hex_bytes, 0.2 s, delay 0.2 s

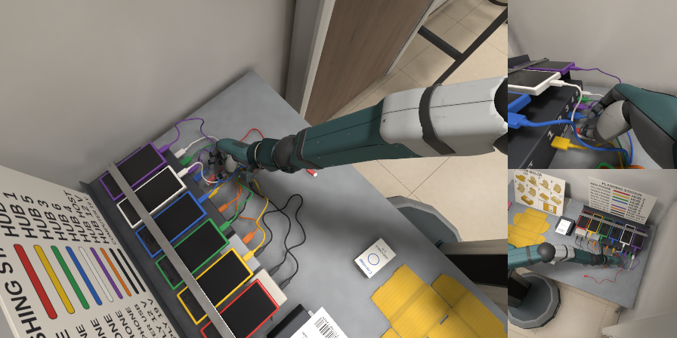R -135 662 213, -56 75 -36, -55 -1 83, 6, tips 16 31 124, 15 62 126, 6 43 74. Base. Camera 719, -5 95 31, 100 5 0

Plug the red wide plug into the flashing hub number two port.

7E08B67677D37FE832ED8800800800800800800800800800800800800
